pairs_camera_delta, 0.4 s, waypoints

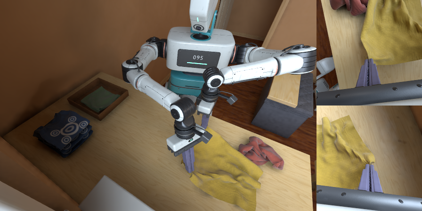R 119 235 613, 17 87 46, -85 37 -37, 2. L 214 90 751, 8 73 67, -50 61 -61, 2. Base. Camera 690, 0 -70 -71

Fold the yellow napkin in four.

R: position x=-5 y=-51 z=-45 rotation rx=-1.8 ry=+5.3 rz=+4.0 grip=-1 | L: position x=+18 y=-38 z=-47 rotation rx=-1.7 ry=+6.0 rz=+2.0 grip=-2 | base forward=+0 left=+0 turn_left=+0.0
